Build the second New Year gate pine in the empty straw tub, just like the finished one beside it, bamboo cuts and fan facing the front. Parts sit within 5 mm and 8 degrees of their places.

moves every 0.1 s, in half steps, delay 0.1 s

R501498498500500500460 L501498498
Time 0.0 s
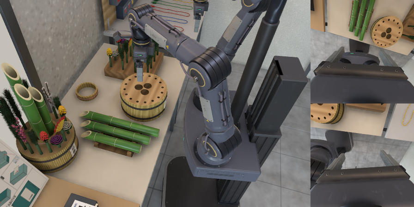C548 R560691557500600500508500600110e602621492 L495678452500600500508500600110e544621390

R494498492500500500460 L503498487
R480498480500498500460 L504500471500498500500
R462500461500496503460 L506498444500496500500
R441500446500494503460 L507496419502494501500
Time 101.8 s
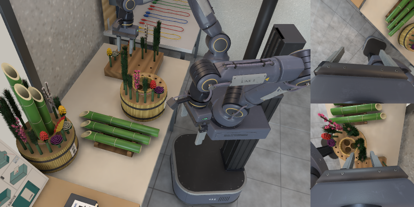C548 R473700510495599484404500529047e542636562 L537681384497600499469500595110e616628402

R502492501
R502482504
R503468505
R505454510
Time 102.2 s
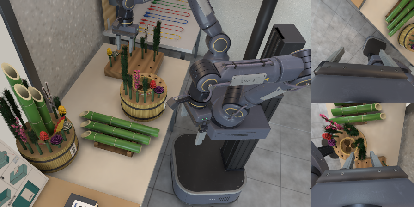C548 R473698510495598483404500529047e542636561 L537681384497600499469500595110e615628402

R506440511
R505428512
R499454526500506500518
R488510550500514500500
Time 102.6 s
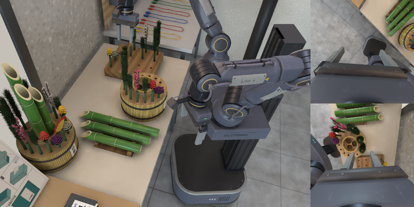C548 R473685512495598483404500529047e544634561 L537681384497600499469500595110e615628402

R480550571500522500500e502508531
R478564577500526500500
R478566577500526500500
R479564575500526500500
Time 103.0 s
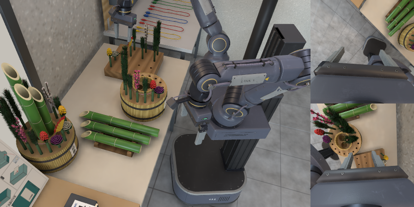C548 R469695527492598484410500545064e545635566 L537681384497600499469500595110e615628402

R478566579500528500500
R477562575500526500500
R478562577500526500500
R478562577502526501500
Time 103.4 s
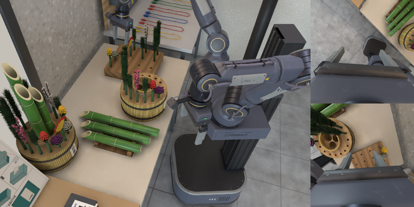C548 R463709543490598486421501561065e544638571 L537681384497600499469500595110e615628402

R477564578502526501500
R478564577500526500500
R478564577500526500500
R478564577500526500500
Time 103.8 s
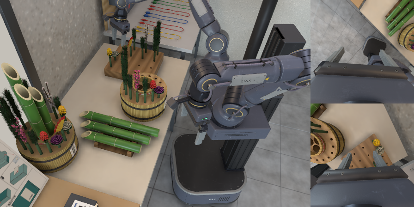C548 R458725562487599489437501577065e540644576 L537681384497600499469500595110e616628402

R478562577502526501500
R478564577502526501500
R479564569500524500500
R481566558500522500500
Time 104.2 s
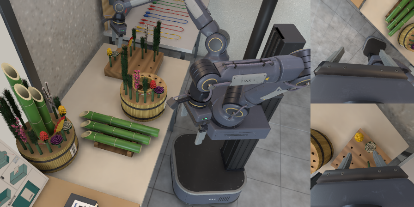C548 R453738576486599491451500587065e536651580 L537681384496600499469500595110e616628402

R487560542502518501500
R493544520500510503500
R498524506500504503500
R500510500500502500500
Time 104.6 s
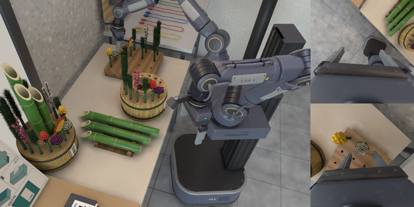C548 R450750584484598493460500592065e531659582 L537681384497600499469500595110e616628402

R501500498
hold
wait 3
R503498497
hold
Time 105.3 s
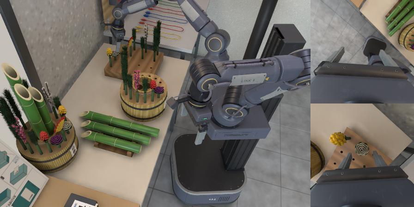C548 R450750584484599493461500592065e530659582 L537681384497600499469500595110e616628402

hold
hold
R498510499
R497526497
R494544498
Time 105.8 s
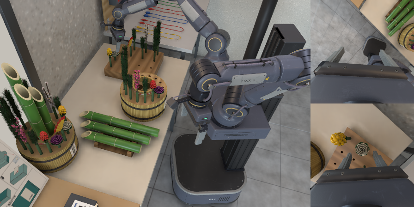C548 R450751584484598493461500592065e530660582 L537681384497600499469500595110e616628402

R494552498
R494548498
R497534497
R498516499
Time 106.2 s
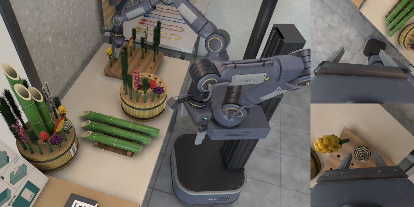C548 R448762583485599493461501592065e526666582 L537681384497600499469500595110e616628402

hold
hold
R501498498502500501483
hold
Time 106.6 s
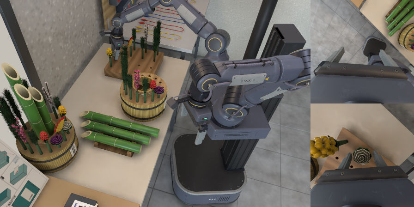C548 R448764583484599493461500592065e525667582 L537681384497600499469500595110e616628402

hold
hold
hold
R503498500
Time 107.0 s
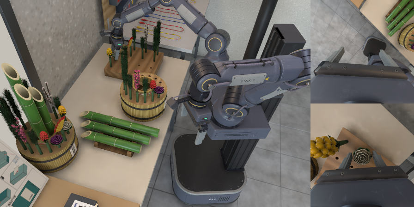C548 R448764583484598494461500592056e525667582 L537681384497600499469500595110e616628402

hold
hold
R503484500e505500507
R503470500e509492505
